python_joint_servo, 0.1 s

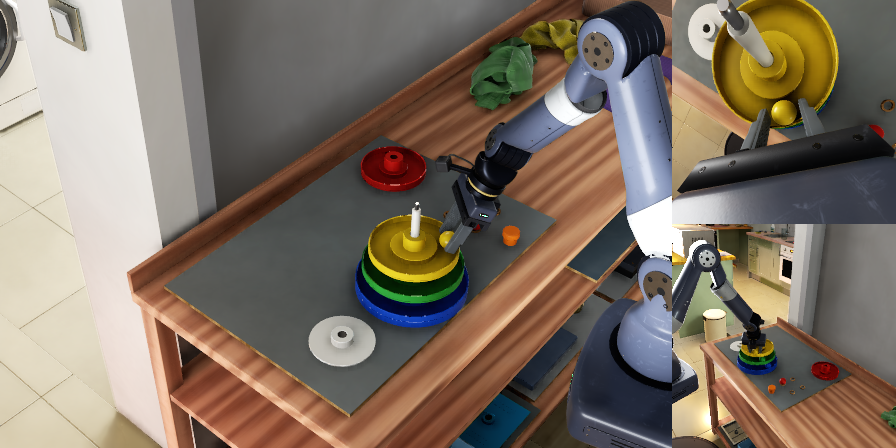R joints 27 39 104 42 31 85, 478 -122 129, 34 22 -91, 55 -84 0, 43. Torso joints 524. Base. Camera 63 1135 1280, 35 -67 -65, -89 -46 0
arm.servo_j([0.463, 0.678, 1.821, 0.737, 0.545, 1.475])
arm.gripper.move(0.043)
torso.move(0.524)
base.move(0.000, 0.000, 0.000)

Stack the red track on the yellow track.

arm.servo_j([0.465, 0.667, 1.824, 0.736, 0.550, 1.481])
